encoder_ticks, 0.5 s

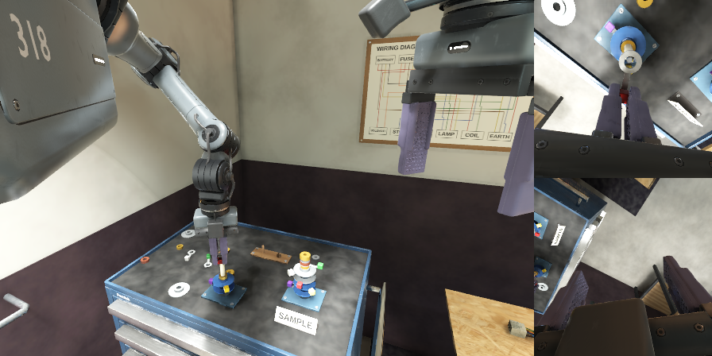R joints 147 6 -138 122 -30 32 -162, 387 -65 455, 0 0 -100, 0 -100 0, 94. L joints 55 79 -107 128 -48 -34 26, 208 342 143, 0 -1 -100, 98 -19 0, 11. Torso joints 769. Base. Camera 149 -244 542, 28 90 -33, 95 -31 -3
3721,2112,473,3435,1710,2407,207,94,2676,2942,828,3501,1501,1665,2341,11,769,0,0,2048

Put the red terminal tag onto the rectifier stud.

3721,2112,473,3435,1710,2407,206,94,2658,2982,830,3437,1581,1834,2176,0,769,0,0,2048
